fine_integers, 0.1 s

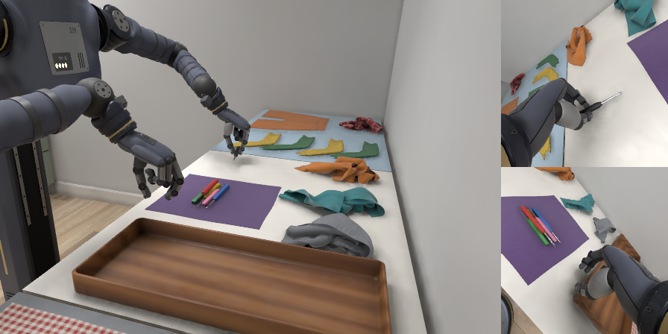R 410 -119 83, 0 0 -100, 94 34 0, 29, tips 15 25 125, 24 70 125, 7 69 126, -10 40 66, -22 39 60. L 435 333 45, 1 0 -100, -97 -26 -1, 1, tips 15 -35 124, 17 -57 126, 6 -45 64, -10 -41 57, -22 -42 52. Base. Camera 781 -744 401, -25 91 -34, 96 28 4
41015,-11911,8312,18055,25664,13,2940,1470,2483,12475,2416,6965,12540,678,6883,12564,-973,4041,6574,-2152,3905,5966,43507,33292,4542,-24909,19121,-112,105,1542,-3471,12380,1667,-5676,12595,643,-4475,6376,-1007,-4132,5652,-2182,-4205,5172,0,0,0

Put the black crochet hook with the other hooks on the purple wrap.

41003,-11919,8284,18058,25669,16,2967,1491,2526,12480,2414,6972,12539,673,6807,12559,-977,3991,6631,-2134,3905,5978,43997,29910,5528,-24574,19554,-112,4,1742,-4571,12080,1818,-4524,12201,644,-4492,6342,-1007,-4332,5552,-2154,-4218,5131,-1,0,-1
